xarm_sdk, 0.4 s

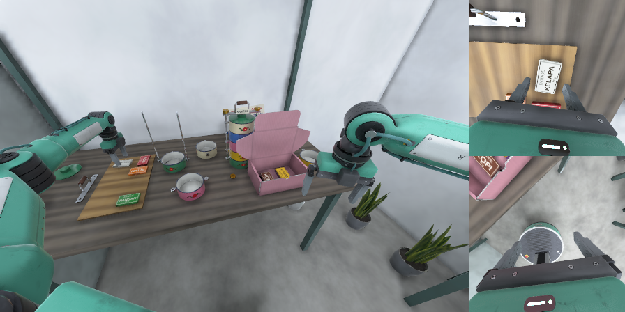R 474 -163 197, 0 0 -100, 0 -100 0, 110. L 624 732 48, -1 0 -100, 94 34 -1, 68. Base. Camera 140 22 536, 78 19 -60, 23 -97 0
right.set_servo_cartesian([473.6, -162.5, 197.0, 179.9, 0.1, -0.1])
right.set_gripper_position(850)
left.set_servo_cartesian([624.3, 731.9, 48.1, -179.5, -0.5, 110.1])
left.set_gripper_position(529)
base.move(0.0, 0.0, 0.0)

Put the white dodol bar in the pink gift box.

right.set_servo_cartesian([473.6, -162.5, 196.9, 180.0, 0.1, -0.1])
left.set_servo_cartesian([625.4, 729.4, 22.8, -179.6, -0.4, 110.1])
